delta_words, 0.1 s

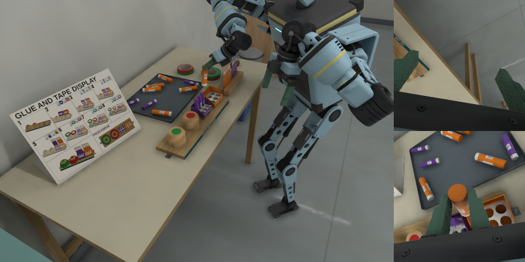R 30 619 1208, -67 69 28, 56 21 80, 23. L 248 527 828, -18 98 -7, 32 -1 -95, 110. Base. Camera 833, -2 64 77, 100 3 0

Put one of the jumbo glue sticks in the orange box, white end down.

R right 10 down 3 near 15 tipaway 8 ccw 4 tipright 1 close 3 L right 0 B500500500
